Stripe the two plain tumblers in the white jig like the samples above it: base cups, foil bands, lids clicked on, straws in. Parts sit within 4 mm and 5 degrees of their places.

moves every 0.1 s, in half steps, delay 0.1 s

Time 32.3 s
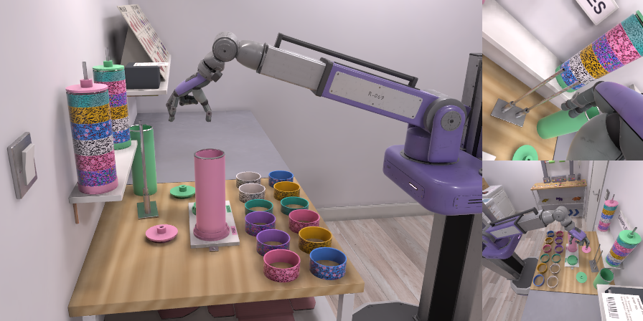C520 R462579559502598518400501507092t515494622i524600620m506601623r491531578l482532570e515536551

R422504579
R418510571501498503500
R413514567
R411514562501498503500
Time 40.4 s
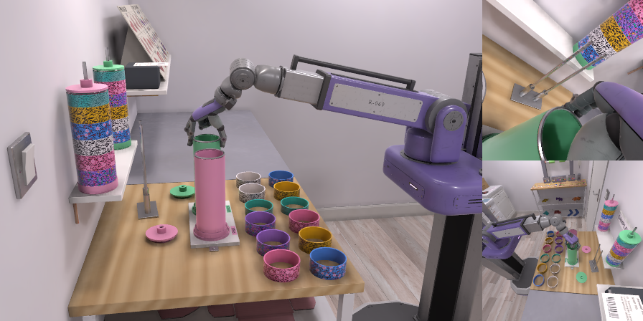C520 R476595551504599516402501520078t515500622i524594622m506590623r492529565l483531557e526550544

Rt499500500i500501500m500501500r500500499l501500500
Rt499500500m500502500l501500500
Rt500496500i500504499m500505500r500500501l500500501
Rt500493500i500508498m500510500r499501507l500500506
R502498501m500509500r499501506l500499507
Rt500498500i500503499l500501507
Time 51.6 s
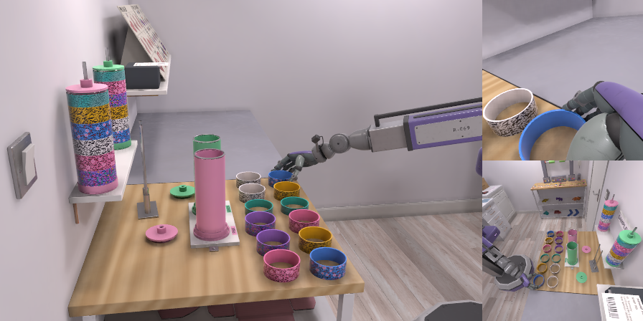C520 R537645610437568463449500586083t515500623i521599620m504597623r487595619l472594602e608607598

Rt500511500i500492502m500490500
Rt500518500i500491502m500491500r500497500
R503488499t501521499
R503468499
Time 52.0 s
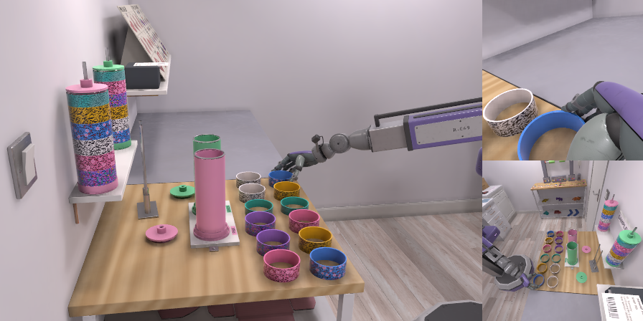C520 R537645610437568463449500586082t515498622i521596621m504594623r487590619l472589604e608607598

R497442497r500497500
R491418490m501491500
R477408475
R462410457t499519500
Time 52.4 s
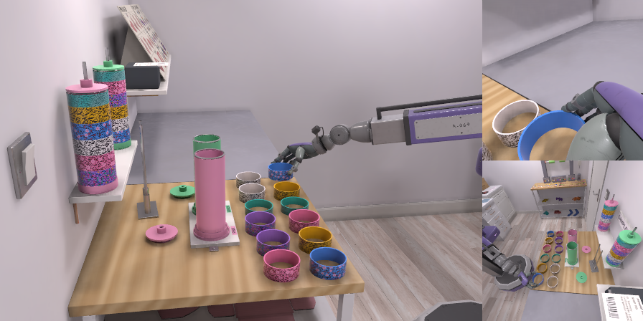C520 R537635609437568463449500586081t516500622i521596621m504594623r487589619l473589604e608598597

R449416444
R445418439
R442416435
R442418435
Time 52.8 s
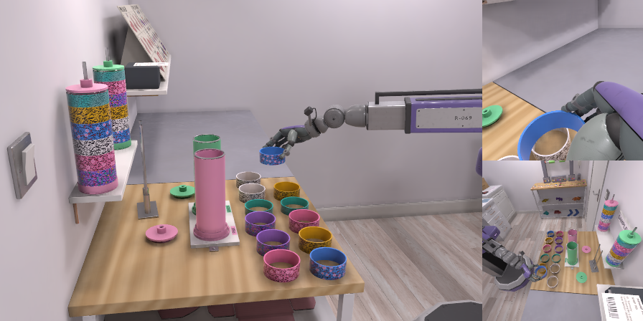C520 R527617599438569463449500586081t516499622i521596621m504594623r487589619l473589604e599584589

R443418438
R443418438
R443420438
R444420436
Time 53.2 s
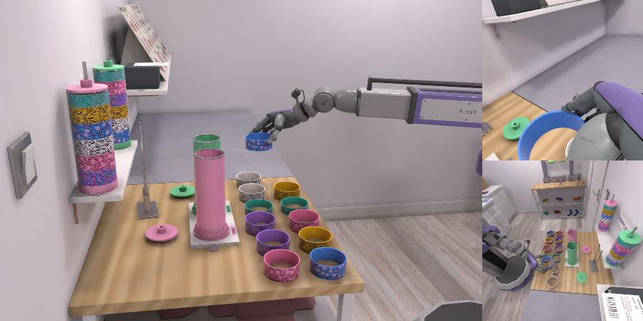C520 R517603588438569463449500586081t516499622i521596621m504594623r487589619l473589604e588570578

R442420435499500502500
R440422435
R434434433499504502500
R428448426499508502500
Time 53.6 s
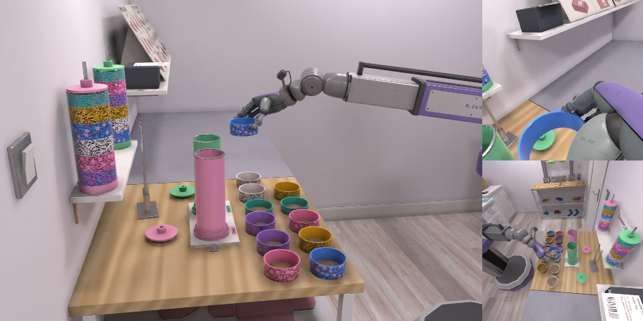C520 R505587575437569463449500586081t516499622i521596621m504594623r487589619l473589604e576557567

R424468425499514502500
R422488426499518502500
R427502437501518503500t498520499i499493501r501497500
R444510453501514503500
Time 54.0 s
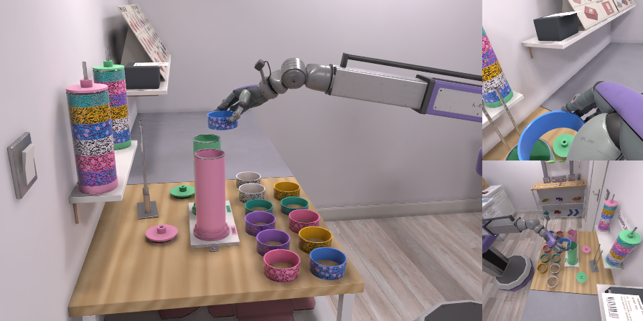C520 R487578558434568469457500590081t516499622i521596621m504594623r487589619l473589604e559550551

R467508472499510502500
R487502489
R498498499t499517499i500494501m500492500
Rt499513500i500496501m500493500r500497501
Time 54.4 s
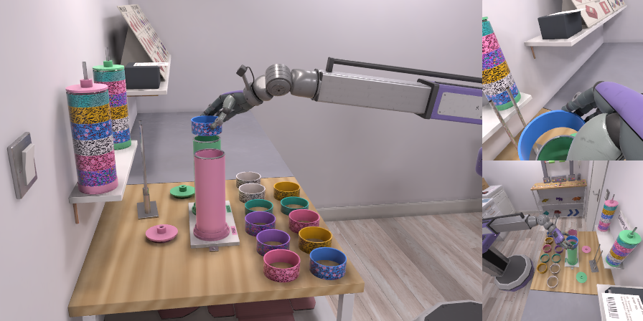C520 R478580551431568474464499593081t515500622i521596621m504595623r488589619l473589604e550552542

Rt499510500i500497501m500494500r500498501
Rt499508500i500498501
Rt499509500i500496501m501493500r500499500
R503498503t499515500i500493502m501491500
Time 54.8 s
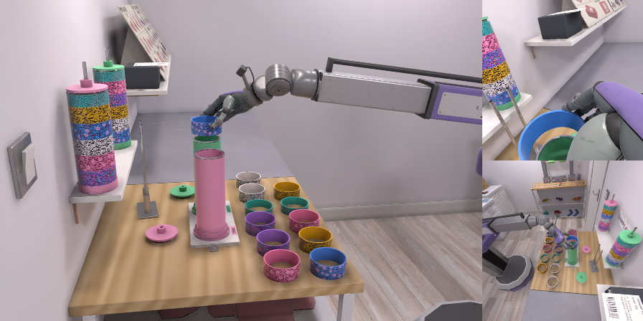C520 R478580551431568474464499593082t515500622i521598621m504595623r487590620l473589604e550552542

R502498505t499519500i500491502m501490500
Rr501498500
R503496503t500519499
Ri499493501r500497500
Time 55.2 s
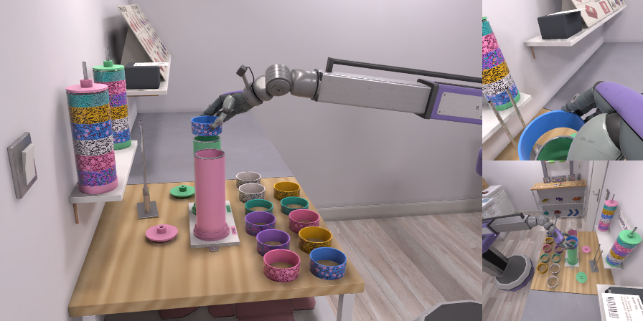C520 R479580552431568474464499593081t514500622i521596621m504595623r488590619l473589604e550552542

hold
R502500501
R501510503499500502500
R501522503497500503500
R501528503
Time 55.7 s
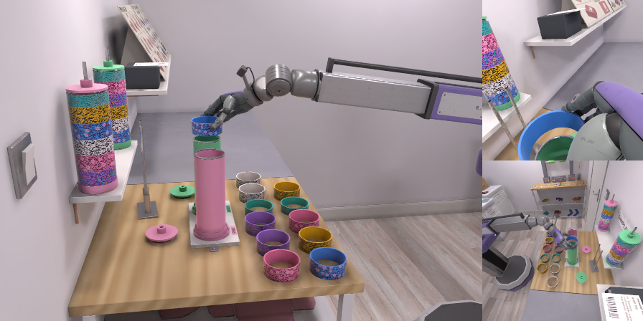C520 R479580552431567474464499593081t515500622i521597621m504595623r487590619l473589604e551553542

R502530501t501519499m500490500
R502536501
R500548500
R499572502
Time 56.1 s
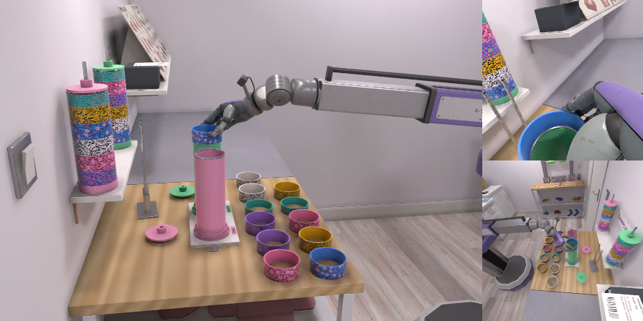C520 R479587552430566473464500593081t516500622i521597621m504595623r487590619l473589604e551559543

R501592503
R502600501
R502602501
R502604501
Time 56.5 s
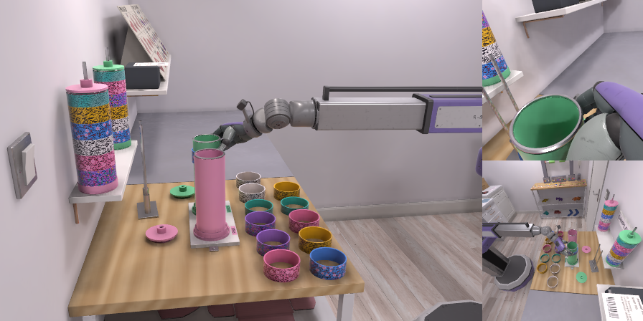C520 R478605552430566473464500593081t516500622i521597621m504594623r487589619l473589604e551574543

R502602501
R502596501
R502586501t499519499
R502566501
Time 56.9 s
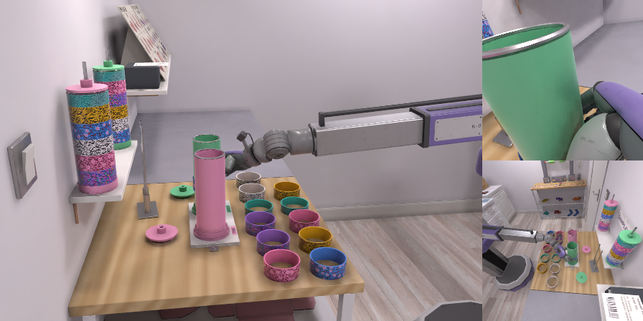C520 R478626552430566473464500593081t516500622i521597621m504594623r487589619l473589604e551593543

R502544501t499515500i500495501m501493500
R502520501t500505500i500498500m500498500r500499500
Rt500499500i500501500m500501500r500501500
Rl500501500
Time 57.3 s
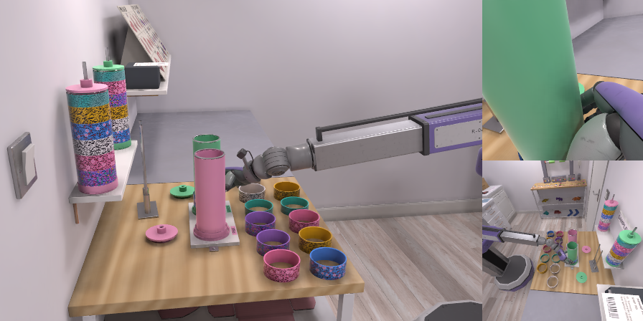C520 R478637551430566473464500593082t516500622i521597621m504595623r487590619l473589604e550602543

Rt500499500m500501500r500501500
Rt500499500i500501500r500501500l500502499
Rt500497500i500503499m500503500r500503500l500503499
Rt500494500i500505498m500506500r500508500l500506497
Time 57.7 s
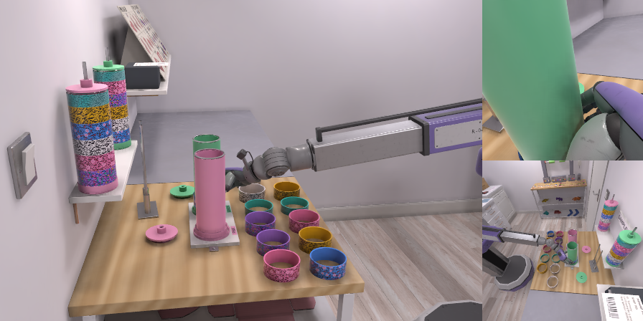C520 R478637551430566473464500593086t516497622i521599620m504597623r487591619l472590604e550602542

Rt499495500i500504499r500509500l500508496
Ri500501500r500505500l499508496
Rt499500500i500498501r500505500
Rl500502499
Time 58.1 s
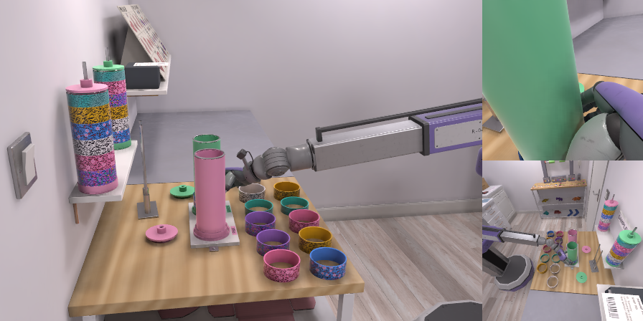C520 R478637551430566473464500593093t515492622i521603619m504602623r487599619l472599600e550602542

Rt500501500
hold
hold
R516496508
R536492519
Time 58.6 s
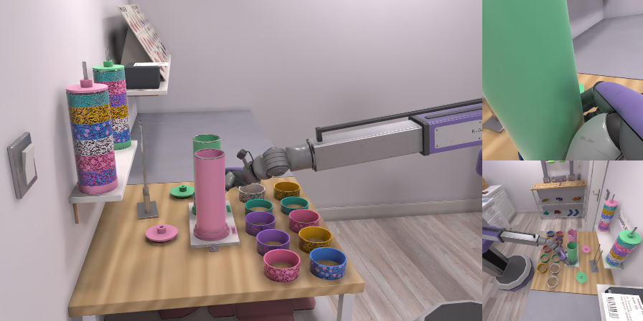C520 R478637551430566473464500593093t515493622i521601620m504602623r487603619l472600599e550602542

R552486539
R556480559
R549478578
R542478593501500498500
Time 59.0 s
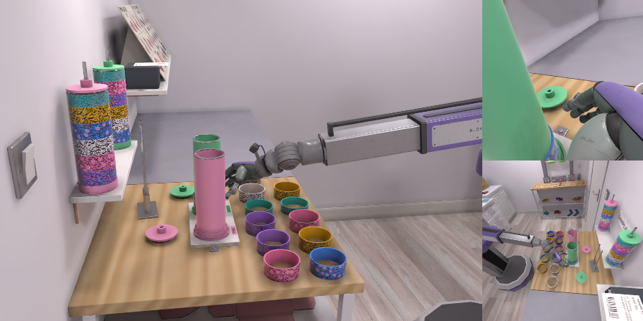C520 R488634560430566473464500593093t515493622i521601620m504602623r487603619l472600599e559600549

R543484595
R549488595
R557494592
R560496591
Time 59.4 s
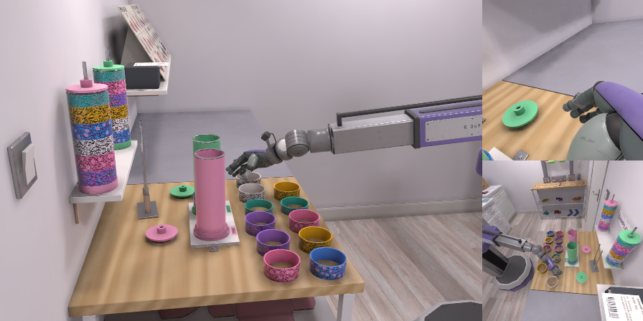C520 R497631580431567473464500593093t515493622i521601620m504602623r487603619l472600599e568597565

R562498589
R562498589501502498500
R561498587
R555498580
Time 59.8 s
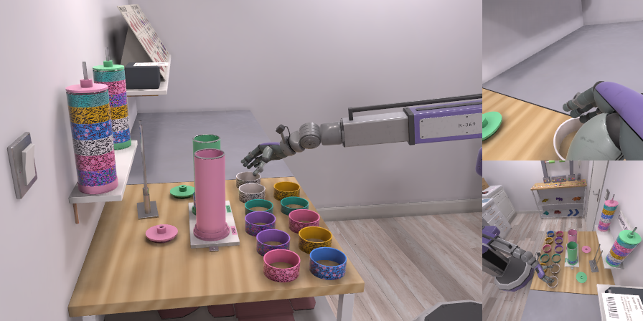C520 R510631598431567474465500593093t515493622i521601620m504602623r487603619l472600599e580596580

R544498564
R532498547
R517498525
hold
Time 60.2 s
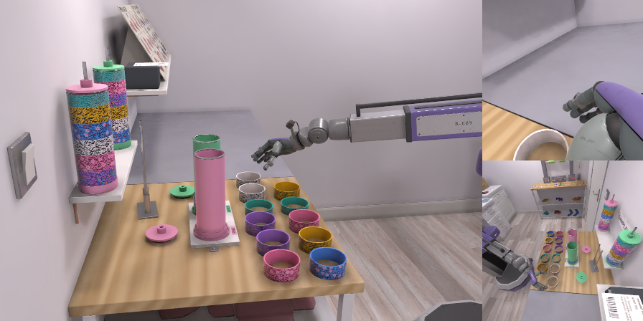C520 R518631610431567474465500594093t515493622i521601620m504602623r487603619l472600599e588596591

hold
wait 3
R501498498
hold
hold
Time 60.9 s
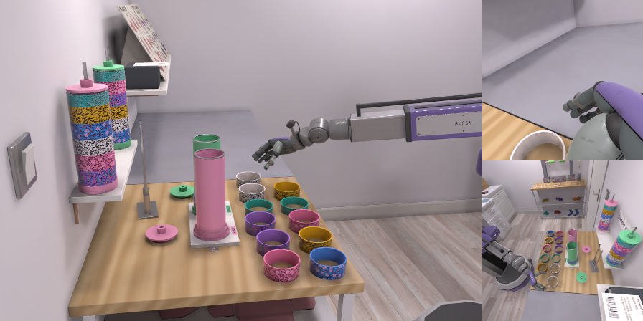C520 R518631610431568474465500594093t515493622i521601620m504602623r487603619l472600599e589596592

hold
R489502494
R474508489
R463518485503498499500
R460528486
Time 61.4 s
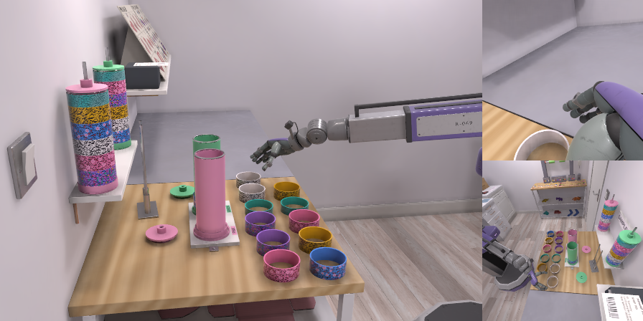C520 R516632609431568474465500594093t515493622i521601620m504602623r487603619l472600599e586597591

R470540490
R484550492
R497548497
R500534500
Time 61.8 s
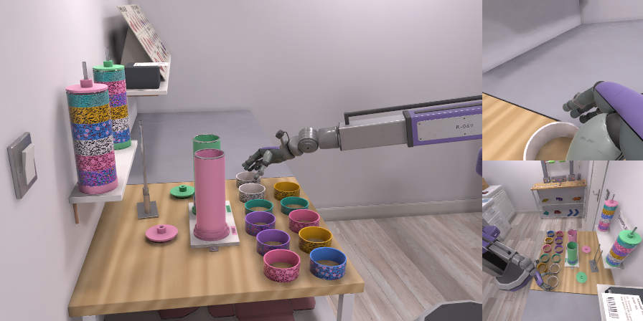C520 R509641607432568474464500593093t515493622i521601620m504602623r487603619l472600599e580604589

R502518501
hold
hold
Rt500501500i500498501m500498500r500498500l500501500
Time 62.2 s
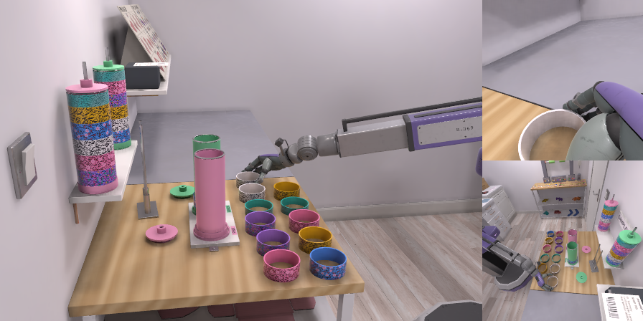C520 R509645606432568474464500593093t515493622i521601620m504602623r487603619l472600599e579608589

Rt500504500i500496501m500495500r500495500l500499501
Rt500504500i500496501m500495500l500496502
Rt500504500i500496501m500495500r500495500l500497501
Rt500504500i500499500m500496500r500496500l500497501
Rt500503500i500502499m500499500l500498501
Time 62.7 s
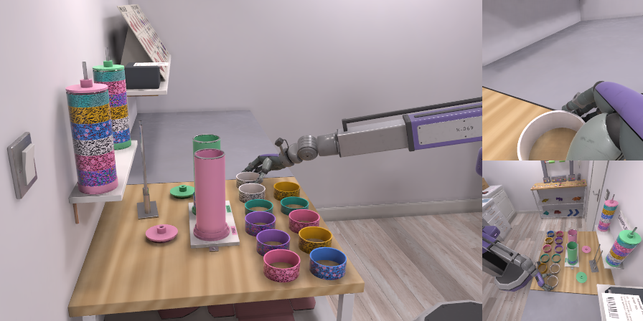C520 R509645606432568474464500593086t515496622i521597621m504597623r487597620l472597601e579608589

Rt500508501i500499500m500499500l500497502
Rt500513501i500495501m500497500
Rt500507501i500497501m500498500
Rt500509500i500493502m500493500r500498500l500498501
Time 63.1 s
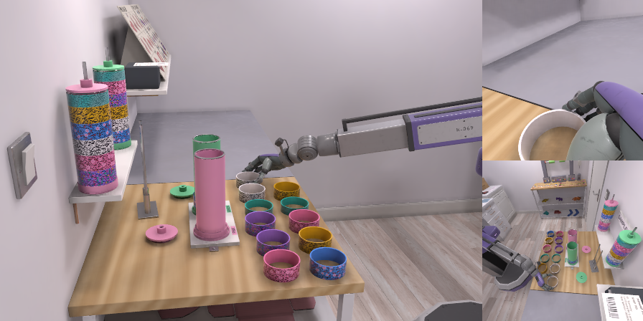C520 R509645606432568474464500593083t515500622i521598620m504596623r487595620l472594602e579608589

Rt500507500i500494502m500494500r500494500l500496502
Rt500508500i500492502m500493500
Rt501514500i500491502m500493500l500497501
Rt501519500i500490502m500492500
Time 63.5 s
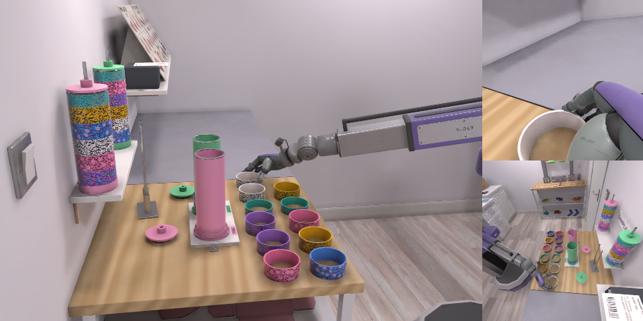C520 R509645606432568474464500593082t515499622i521597621m504594623r487590620l472590604e579608589

R502488501t501520500
R502468501
R501440498
R499418491
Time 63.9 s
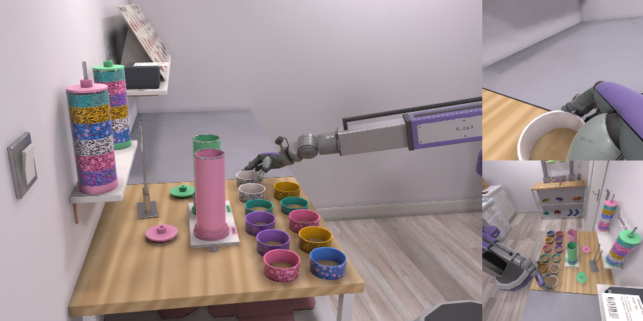C520 R509643606432568474464499593081t515499622i521596621m503594623r487589619l472589604e580606589

R493404478
R485400463
R481400451
R477400443
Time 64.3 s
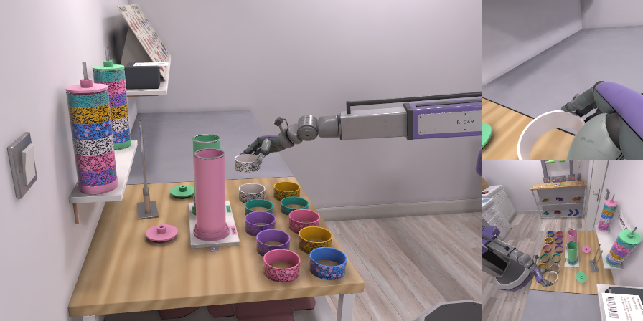C520 R507625602432568474464500593081t515499622i521596621m503594623r487589619l472589604e578590586

R478400442
R478400442
R478400442
R476400441
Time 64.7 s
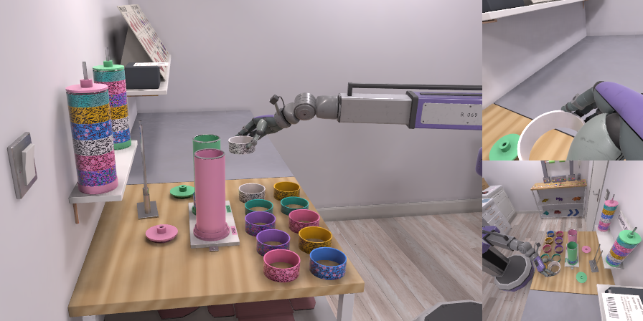C520 R503605591432569474464499593081t515499622i521596621m503594623r487589619l472589604e574573576

R473404438
R468412434
R459426424
R449444415499500502500
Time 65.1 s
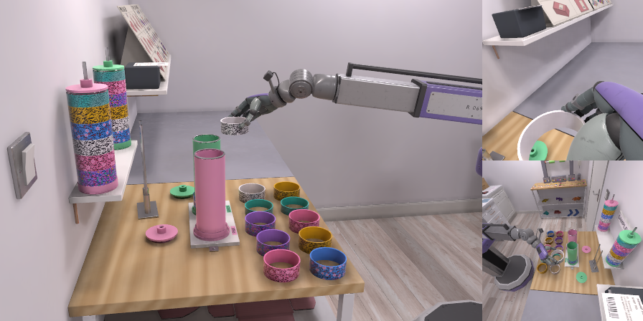C520 R497586578432569474464500593081t515499622i521596621m503594623r487589619l472589604e568557565

R443466413
R439488413
R443502425499500502500
R456510443
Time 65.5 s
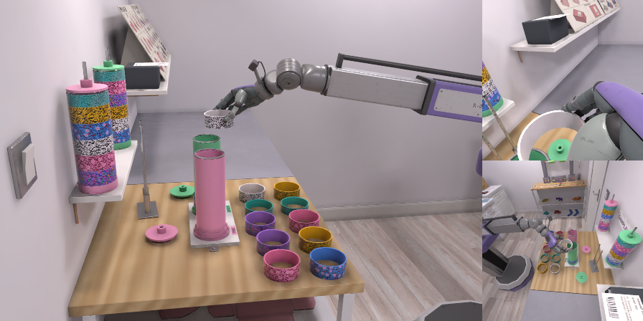C520 R485578560432568474464499593081t515499622i521596621m503594623r487589619l472589604e557550549

R474508466
hold
R501500498
hold
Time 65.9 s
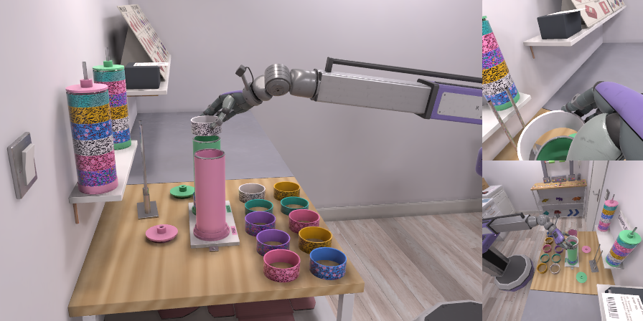C520 R478580552431568475465499594081t515499622i521596621m503594623r487589619l472589604e550552542

hold
R501496503
hold
R501496504
R502496505i499491502m501493500
hold
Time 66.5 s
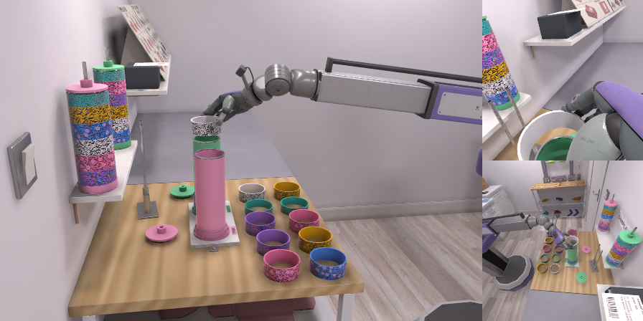C520 R478580551431568474464499593081t515499622i521596621m503594623r487589619l472589604e550552542

hold
hold
R500510500501500503500
R498522499501500504500
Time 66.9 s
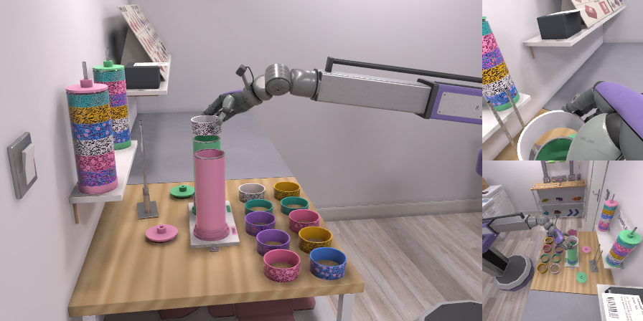C520 R478580552431568474464499593081t515499622i521596621m504594623r487589619l472589604e550552542

R500530500
R502532501
R502538501
R502552501r501498500
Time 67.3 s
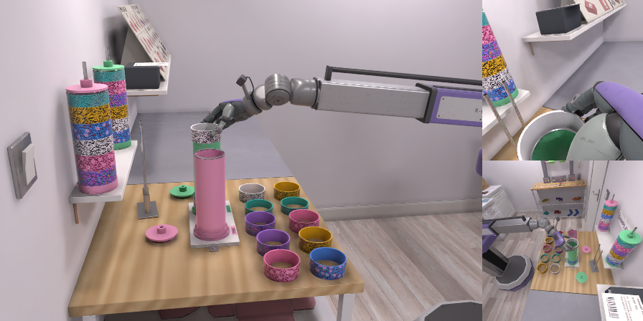C520 R478587552430567474464498593081t515499622i521596621m504594623r487589619l472589604e550558542

R501574503
R501594503
R502606501
R502606501
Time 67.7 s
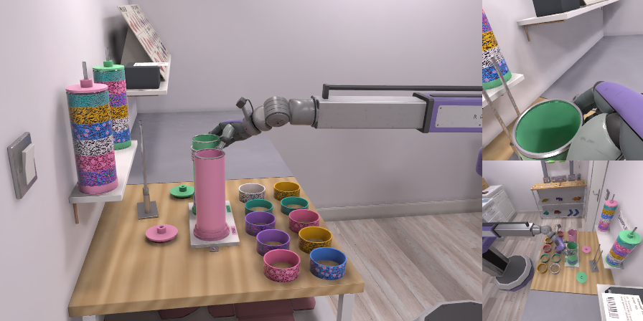C520 R478600552430567474464498593081t515499622i521596621m504594623r488589619l472589604e550571542

R502602501
R502592501
R502570501
R502548501t500515500i499493501m501495500
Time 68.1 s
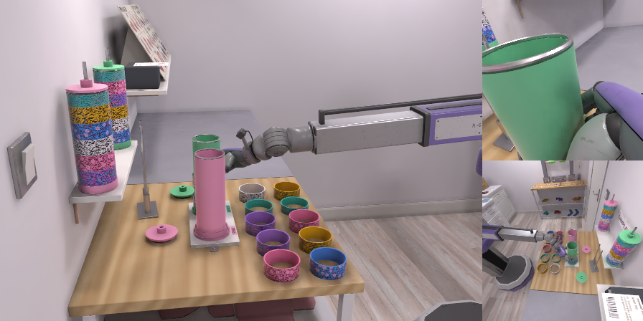C520 R478624552430567474464498593081t515499622i521596621m504594623r488589619l472589604e550589542

R502522501t500505500i500498500m500498500r500499500
R502506501t500499500i500501500m500501500r500501500
Rl500501500
Rt500499500m500501500r500501500
Rt500499500i500501500m500501500r500502500l500502499
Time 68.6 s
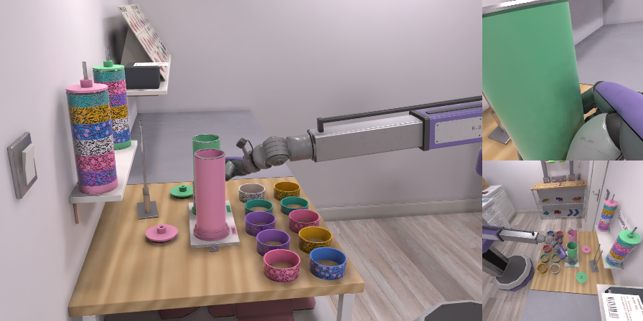C520 R478628552430567474464498593084t516498622i521598621m504595623r488590619l472590604e550595542

Rt500497500i500503499m500503500r500504500l500503499
Rt500494500i500505498m500507500r500507500l500506497
Rt500496500i500504499r500509500l500507497
Ri500501500r500506500l500506497
Rr500505500l500504498
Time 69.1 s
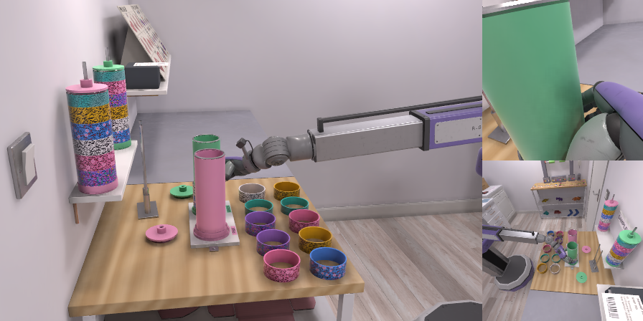C520 R478628552430567474464498593093t515493622i521602620m504600623r488595619l472594602e550595542

Rr500503500
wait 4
R502498501
hold
R502500501
hold
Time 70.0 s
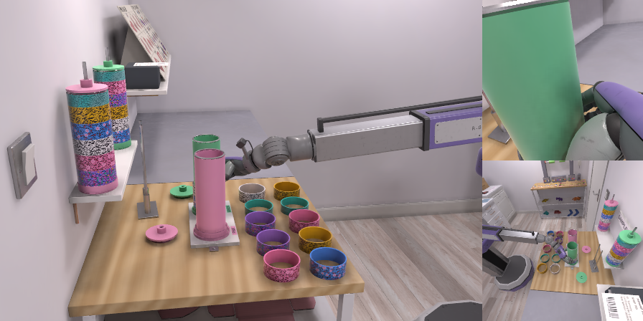C520 R478628552430567474464498593093t515492622i521602620m504602623r487602619l472599600e550595542

hold
hold
R520494509
R543492517
R569490532500496500500
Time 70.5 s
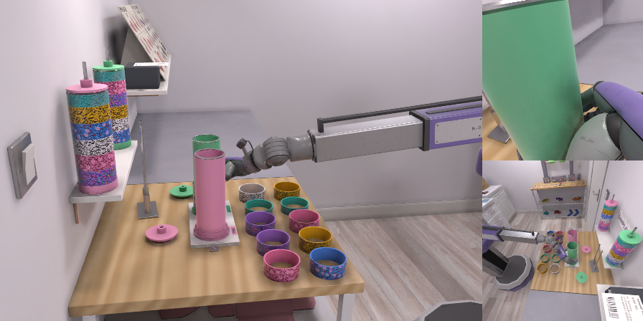C520 R478629552430567474464498593093t515492622i521602620m504602623r487602619l472599600e551595542

R584494544500492500500
R595500554500488500500
R599504557500486500500
R600506560499484497500
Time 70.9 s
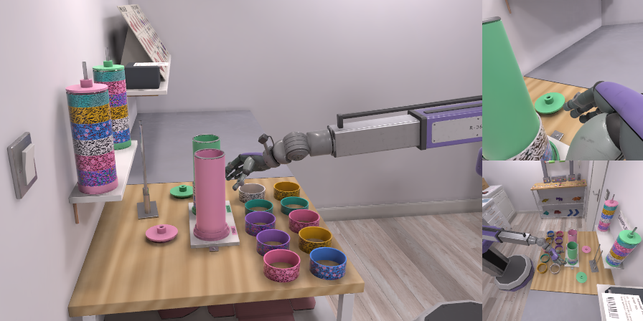C520 R495628560431567471460498592093t515492622i521602620m504602623r487602619l472599600e568594551

R599504562499484497500
R599504562501484498500
R599506562500484500500
R599508562500484500500
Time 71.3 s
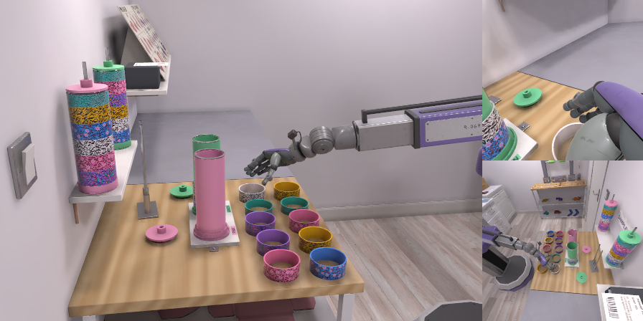C520 R513629570435567464451499587093t515492622i521602620m504602623r487602619l472599600e589594566

R597506561501484498500
R596506559501484498500
R591506555499484497500
R575504545499486497500
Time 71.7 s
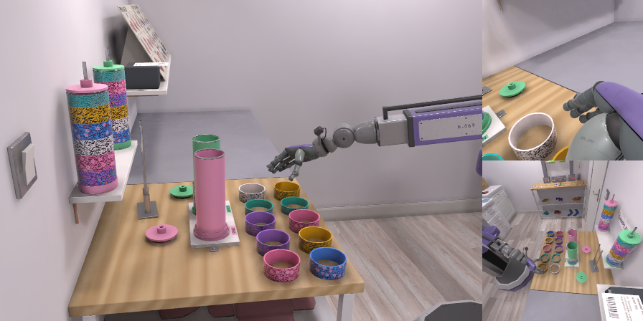C520 R536631584440567457440499580093t515492622i521602620m504602623r487602619l472599600e608595580

R554502534500490500500
R528500516
R509500505
hold
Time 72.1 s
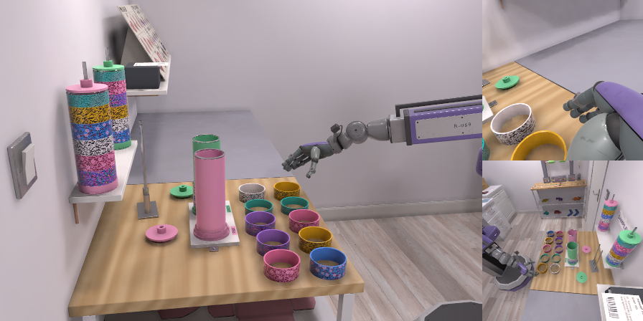C520 R547632591443567452435500576093t515492622i521602620m504602623r487602619l472599600e619596588

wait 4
R502500501
hold
R500500500
hold
hold
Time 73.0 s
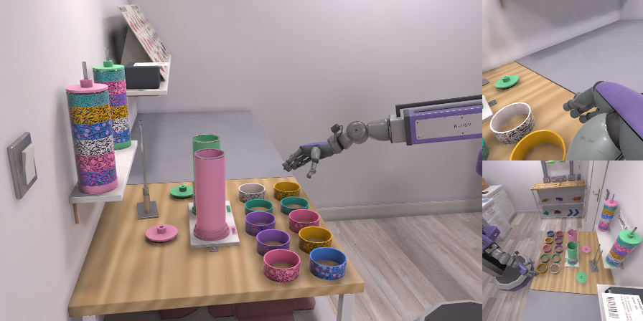C520 R547632591444567452435500576093t515492622i521602620m504602623r487602619l472599600e619596588

hold
R491502490501498498500
R479506482
R469516474
R467526472501500498500
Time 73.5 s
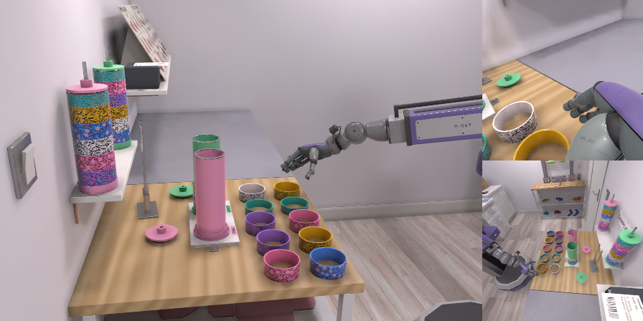C520 R545633589445568452434500575093t515492622i521602620m504602623r487602619l472599600e617596587

R476540479
R488550487
R497546497
R500536500
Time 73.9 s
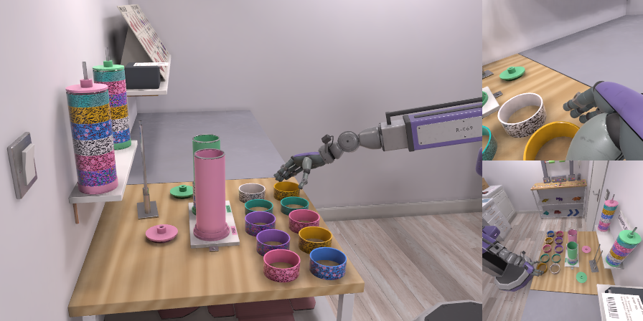C520 R540640585445569452434500575093t515492622i521602620m504602623r487602619l472599600e611602584

R502518501
R502506501
hold
Rt500501500i500498501m500498501r500498500l500499501
